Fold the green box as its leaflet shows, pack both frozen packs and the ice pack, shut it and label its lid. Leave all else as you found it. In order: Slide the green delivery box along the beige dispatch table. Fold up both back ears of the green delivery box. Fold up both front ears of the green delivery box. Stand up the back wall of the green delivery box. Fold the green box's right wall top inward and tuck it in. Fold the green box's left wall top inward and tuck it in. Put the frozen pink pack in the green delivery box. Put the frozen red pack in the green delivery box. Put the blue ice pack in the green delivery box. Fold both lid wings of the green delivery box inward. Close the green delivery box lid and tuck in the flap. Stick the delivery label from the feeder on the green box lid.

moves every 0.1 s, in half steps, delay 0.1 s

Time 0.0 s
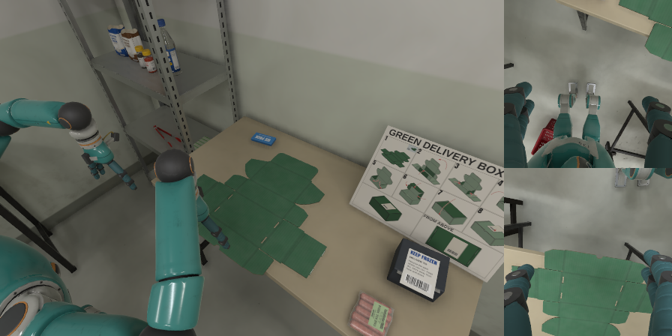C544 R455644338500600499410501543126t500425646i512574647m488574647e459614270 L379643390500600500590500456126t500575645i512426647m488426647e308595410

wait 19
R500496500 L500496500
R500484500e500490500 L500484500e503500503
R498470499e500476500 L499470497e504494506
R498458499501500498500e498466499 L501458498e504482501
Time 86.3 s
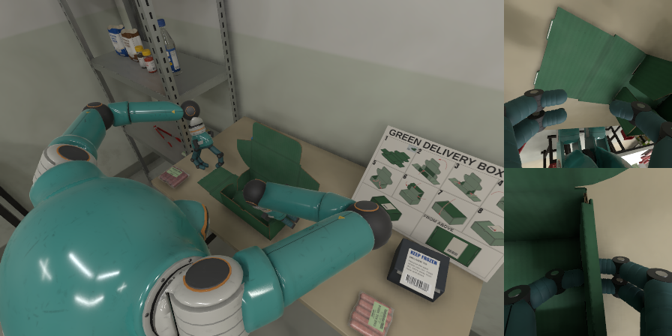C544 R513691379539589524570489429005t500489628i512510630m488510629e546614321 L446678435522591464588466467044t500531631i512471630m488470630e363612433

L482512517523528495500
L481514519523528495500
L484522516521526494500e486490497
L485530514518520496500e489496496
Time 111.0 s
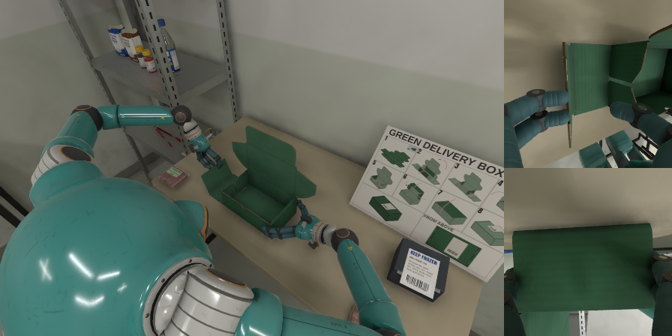C544 R507686378430534563433500426126t500416640i512573647m488575645e547641271 L452674429543586472560450438039t500532630i512475629m488476628e355613430

L541454453485504470500i500494502m500496502
L544462452489504475500i500491502m500491502
L549472449491504478500
L552480448492502480500m500494501
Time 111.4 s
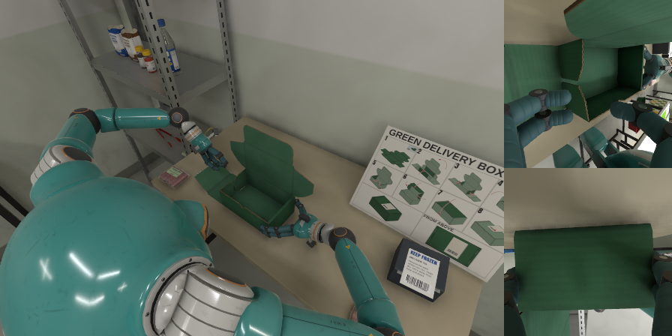C544 R506686379430534563433500426126t500416640i512573646m488575645e547641272 L463664417560570462544431442042t500532630i512472630m488473630e354616429

L557490445494502487500
Rt500525509i500477506m500482506 L559498444496502492500
L555514449
L549526455
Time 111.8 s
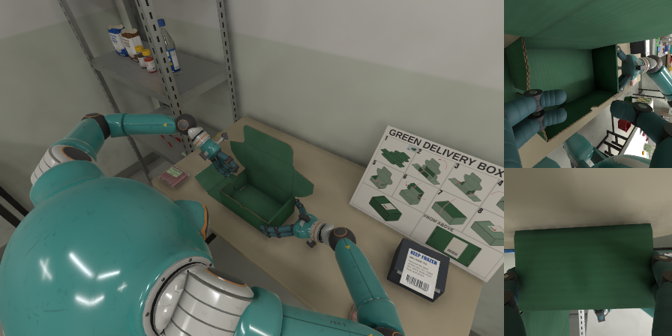C544 R506686379430534563433500426126t500416640i512573646m488575645e547641272 L474661407565563458537425445046t500532629i512470630m488469631e361621430

L537532466
L521528482
L479510518497500497500
L437490555496502494500
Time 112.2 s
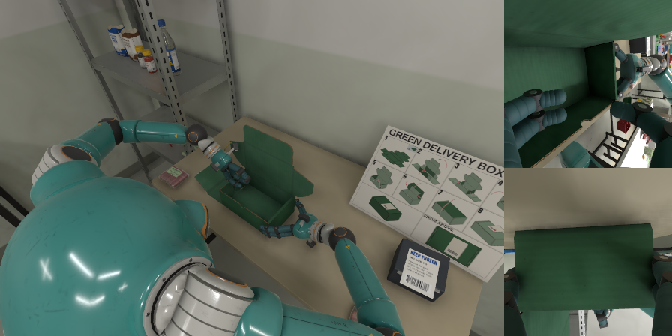C544 R506686379430534563433500426126t500416640i512573646m488575645e547641272 L482667399566563458536425445046t500532630i512469630m488469631e369626430

L412480578494502494500
L405480586494502494500
L405488588496502494500
L405500586497502497500
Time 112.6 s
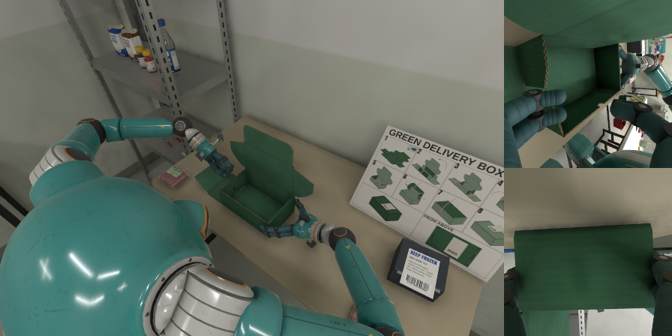C544 R506686379430534563433500426126t500416640i512573646m488575645e547641272 L465664414568558455533421448046t500532630i512469630m488469631e352622426

L412518580
L424536569498500499500
Rt500524509i500476506 L452558541
L485570512
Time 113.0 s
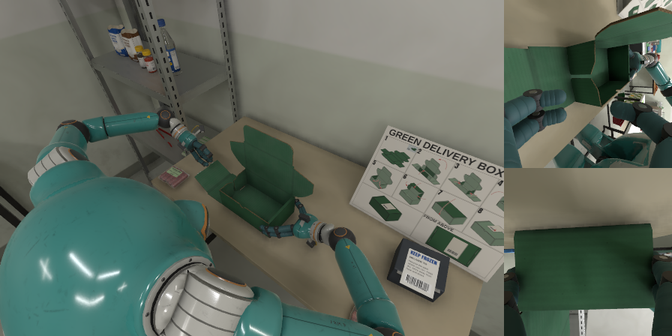C544 R506686379430534563433500426126t500416640i512573646m488575645e547641272 L446667431569556454531420449046t500532630i512469630m488469631e342621422

L524568481e522534499
L548552457
L561528445
L564510442
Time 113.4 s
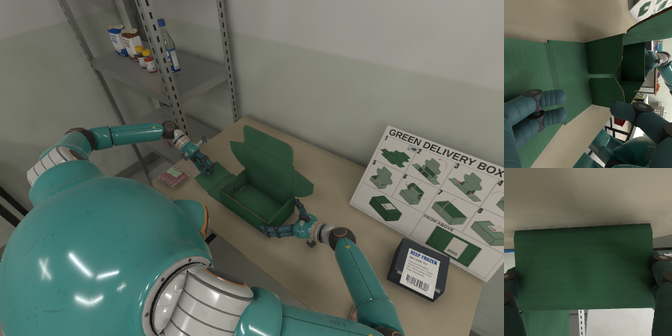C544 R506686379430534563433500426126t500416640i512573647m488575645e546641272 L449680429569556453531420449046t500532630i512469630m488469631e346628421

L558488448
L549478455
L540476463
L536480470
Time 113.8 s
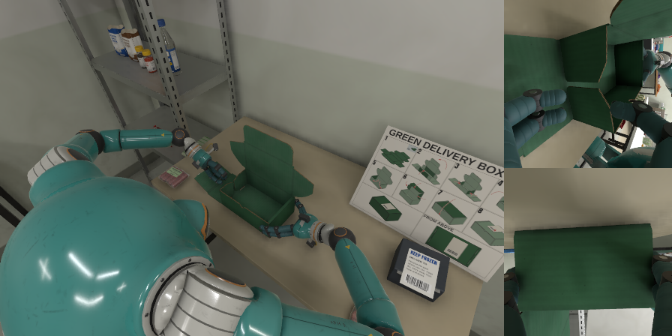C544 R506686379430534563433500426126t500416640i512573647m488575645e546641272 L462679418569556454531420449046t500532630i512469630m488469631e352630423

L527490477
L518496485
L510498491
Rt500523508i500476506
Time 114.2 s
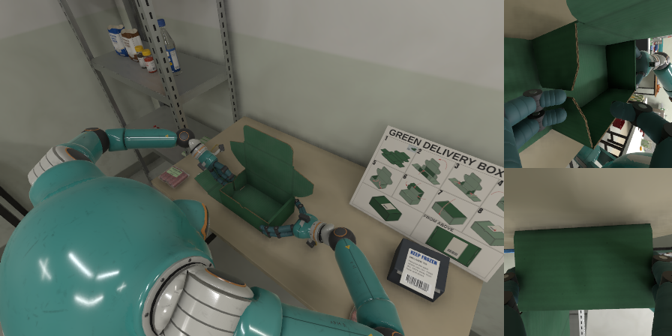C544 R506686379430534563433500426126t500416640i512573647m488575645e546641272 L468676412569556453531420449046t500532630i512469630m488469631e355630424

hold
hold
hold
L464494530509498510500
L431488559518494521500
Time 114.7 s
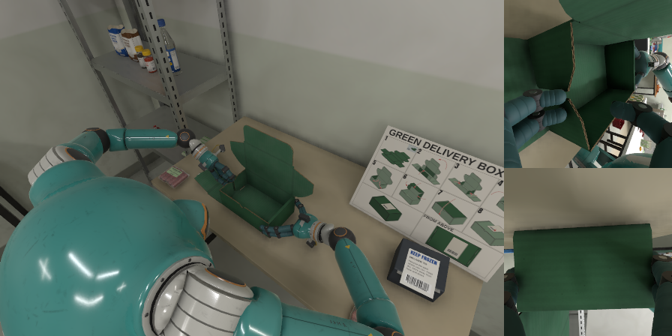C544 R506686379430534563433500425126t500416640i512572647m488574645e546641272 L467676412568557454532420449046t500532630i512469630m488469631e355630424

L421488570519492530500
L428498569519494536500
L440506566519496542500
L447514562518496546500
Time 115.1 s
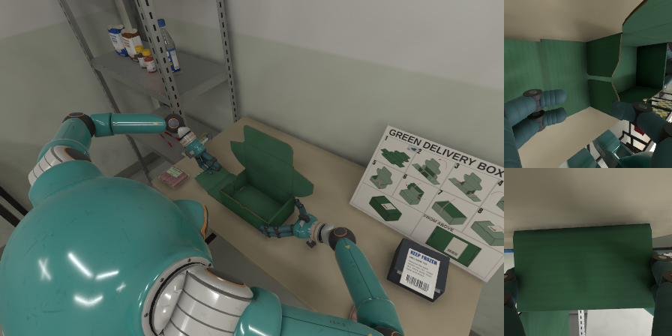C544 R506686379430534563433500425126t500416640i512572647m488574645e546641272 L451675428554577467551439440046t500532630i512469630m488469631e348616426

L450518561518494546500
L453524558517496544500
L464538543513496536500
L478554526509498524500
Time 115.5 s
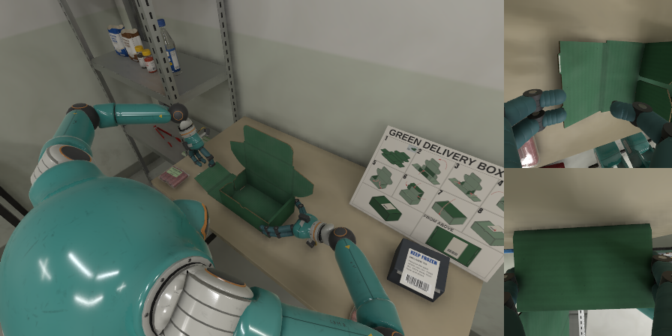C544 R506686379430534563433500425126t500416640i512572647m488574645e546641272 L440680441527594480569467436046t500532630i512469630m488469631e353610429

L492562510504500512500
L501560498
L513542487501500498500
L522522480499500496500
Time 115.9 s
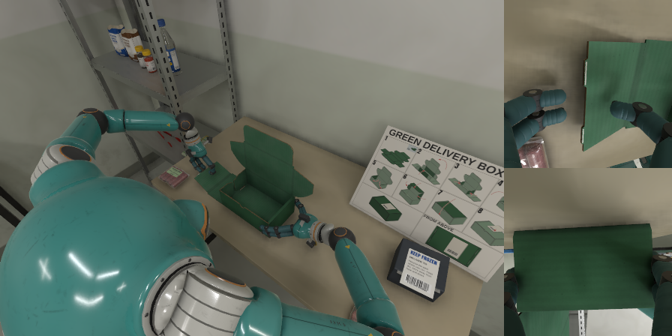C544 R506686379430534563433500425126t500416640i512572647m488574645e546641272 L438693442519597482572474435046t500532630i512469630m488469631e358616430

L525506477497500490500
L522496478496500488500
Rt500523509i500475506m500484505 L520488479492500485500e490496499
L518482479491500482500
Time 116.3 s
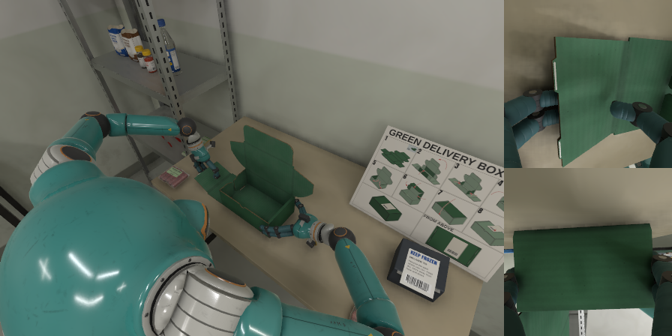C544 R506686379430534563433500425126t500416640i512572647m488574645e546641272 L443694437526594480570467436046t500532630i512469630m488469631e359618430

L518468479491500478500
L521452475490502473500
L525438469486504468500
L526434467484504465500
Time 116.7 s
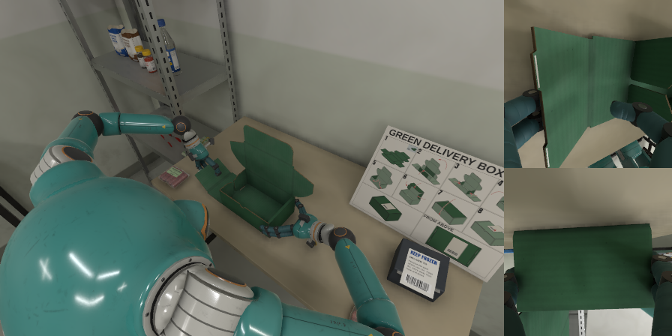C544 R506686379430534563433500425126t500415639i512572647m488574645e547641272 L448685432542587473562451438046t500532630i512469631m488469631e354617429

L518458479489502475500
L507486492
hold
hold
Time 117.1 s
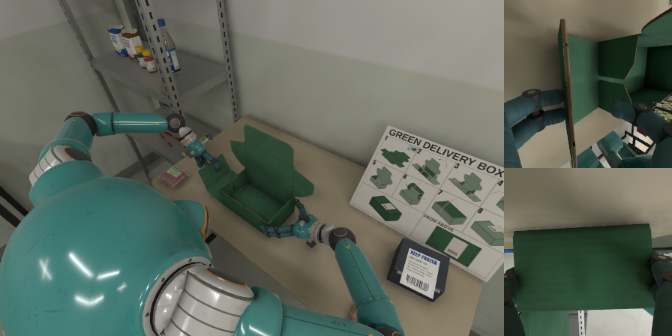C544 R506686379430534563433500425126t500415639i512572647m488574645e547641272 L451678428553578467553439441046t500532630i512468631m488469631e350616427

L510484489497500495500i500501500
L520470479495502490500
L525466475494502487500
L525470475494502487500i500502500
